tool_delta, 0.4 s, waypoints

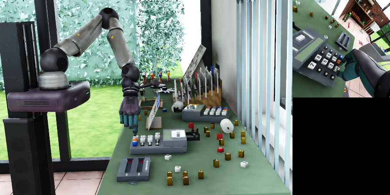R -65 434 1446, 0 100 0, -5 0 -100, 9, tips 15 30 125, 15 64 125, 6 44 75, -10 40 66, -21 39 60. Base. Camera 501, -1 21 98, 100 5 0

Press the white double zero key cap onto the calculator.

R500500506500500500491t500510499i501491499m500499499r500500500l500500500 B500500500
